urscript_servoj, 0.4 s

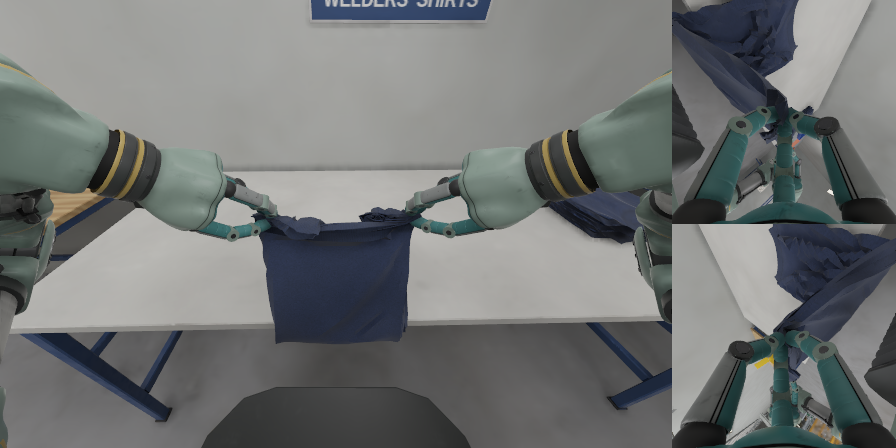R joints 91 44 -36 138 -128 120 70, 406 -125 309, 56 49 -67, -82 43 -37, 0, tips 0 -7 148, 8 6 150, -7 -1 147. L joints 92 41 -37 138 -129 120 72, 400 108 309, 54 -50 -67, 83 41 37, 0, tips 0 7 148, 9 -6 149, -5 -2 147. Torso joints 266. Base. Head 0 36. Camera 118 0 497, 81 0 -59, 0 -100 0
servoj([1.5889, 0.7666, -0.6268, 2.4002, -2.2365, 2.0886, 1.2243]) # right
rq_move(254) # right
set_thumb([0.000, -0.007, 0.148]) # right
set_index([0.008, 0.006, 0.150]) # right
set_middle([-0.007, -0.001, 0.147]) # right
servoj([1.6061, 0.7157, -0.6403, 2.4066, -2.2449, 2.0991, 1.2599]) # left
rq_move(255) # left
set_thumb([0.000, 0.007, 0.148]) # left
set_index([0.009, -0.006, 0.149]) # left
set_middle([-0.005, -0.002, 0.147]) # left
set_torso([0.266])
set_base([0.000, 0.000, 0.0000])
set_head([0.0011, 0.6216])

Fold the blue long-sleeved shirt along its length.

servoj([1.5959, 0.7663, -0.6216, 2.4084, -2.2321, 2.0945, 1.2313]) # right
rq_move(208) # right
set_thumb([0.000, 0.014, 0.133]) # right
set_index([-0.023, -0.013, 0.126]) # right
set_middle([0.020, -0.011, 0.127]) # right
servoj([1.6130, 0.7149, -0.6357, 2.4147, -2.2411, 2.1054, 1.2670]) # left
rq_move(211) # left
set_thumb([0.000, -0.014, 0.134]) # left
set_index([-0.020, 0.012, 0.127]) # left
set_middle([0.021, 0.011, 0.127]) # left
set_base([0.023, 0.000, -0.0001])
set_head([0.0022, 0.6218])
